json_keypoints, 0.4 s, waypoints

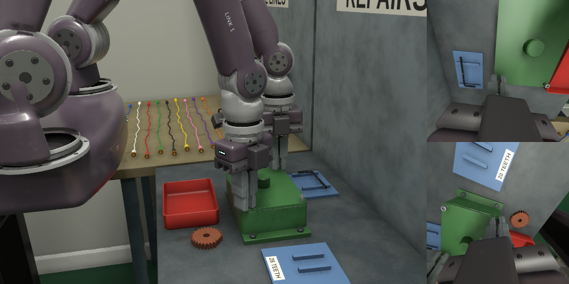R 356 -71 75, -1 0 -100, -85 -52 1, 8. L 461 82 76, 0 -1 -100, -100 9 0, 8. Base. Camera 239 -709 428, 10 93 -34, 99 -12 -6
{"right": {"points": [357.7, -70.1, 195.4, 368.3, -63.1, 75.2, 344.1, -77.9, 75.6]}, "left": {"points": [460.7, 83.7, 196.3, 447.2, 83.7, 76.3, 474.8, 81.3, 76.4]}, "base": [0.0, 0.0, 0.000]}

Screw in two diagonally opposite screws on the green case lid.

{"right": {"points": [357.3, -71.0, 195.6, 365.6, -74.9, 75.6, 346.9, -66.8, 75.7]}, "left": {"points": [459.5, 85.8, 195.5, 455.2, 93.5, 75.5, 465.3, 76.2, 75.6]}, "base": [-0.1, 0.1, 0.000]}
